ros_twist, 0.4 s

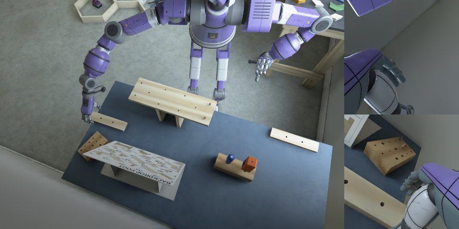R 485 -641 48, 0 0 -100, 97 -24 0, 76, tips 15 1 124, 21 92 125, 4 92 125, -12 93 122. L 282 231 234, 97 -25 -2, 2 15 -99, 45, tips 15 -17 124, 21 -76 125, 4 -77 125, -13 -76 122. Base. Camera 951 -44 1194, -40 -12 -91, -12 99 -8

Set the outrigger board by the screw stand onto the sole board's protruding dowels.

right_twist: {linear: {x: 0.003, y: 0.001, z: -0.052}, angular: {x: 0.00, y: 0.00, z: 0.00}}
right_gripper: {position: 0.077}
right_thumb: {thumb_x: 0.000, thumb_y: 0.000, thumb_z: 0.000}
right_index: {index_x: 0.000, index_y: 0.000, index_z: 0.000}
right_middle: {middle_x: 0.000, middle_y: 0.000, middle_z: 0.000}
right_ring: {ring_x: 0.000, ring_y: 0.000, ring_z: 0.000}
left_twist: {linear: {x: 0.000, y: 0.000, z: 0.000}, angular: {x: 0.00, y: 0.00, z: 0.00}}
left_gripper: {position: 0.045}
left_thumb: {thumb_x: 0.000, thumb_y: 0.000, thumb_z: 0.000}
left_index: {index_x: 0.000, index_y: 0.000, index_z: 0.000}
left_middle: {middle_x: 0.000, middle_y: 0.000, middle_z: 0.000}
left_ring: {ring_x: 0.000, ring_y: 0.000, ring_z: 0.000}
cmd_vel: {linear: {x: 0.000, y: 0.000}, angular: {z: 0.000}}
